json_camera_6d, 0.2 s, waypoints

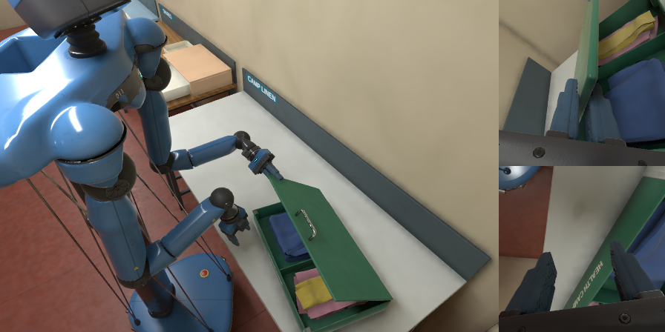R -31 247 1138, 24 64 73, 55 -71 45, 60. L 107 50 1190, 62 69 -36, -55 72 43, 13. Base. Camera 1111, -4 -71 -70
{"right": {"position": [-0.031, 0.247, 1.138], "rotation": [-0.803, -0.291, 0.520, 0.546, -0.709, 0.447], "gripper": 0.060}, "left": {"position": [0.107, 0.050, 1.190], "rotation": [-0.557, 0.067, -0.828, -0.547, 0.720, 0.426], "gripper": 0.013}, "base": [0.000, 0.000, 0.000]}

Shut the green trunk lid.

{"right": {"position": [-0.031, 0.247, 1.138], "rotation": [-0.803, -0.291, 0.520, 0.546, -0.709, 0.447], "gripper": 0.060}, "left": {"position": [0.101, 0.057, 1.195], "rotation": [-0.578, 0.094, -0.811, -0.513, 0.731, 0.450], "gripper": 0.012}, "base": [0.000, 0.000, 0.000]}
